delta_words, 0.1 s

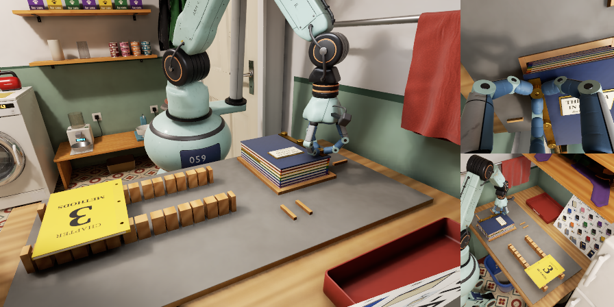R 221 289 644, 1 100 0, -95 1 31, 15, tips 0 -16 132, 13 8 132, -13 8 132. Base. Camera 363, -2 40 92, 100 4 0

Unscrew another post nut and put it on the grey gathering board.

R right 0 ccw 3 close 15t500508496i490494493m510494493 B500500500
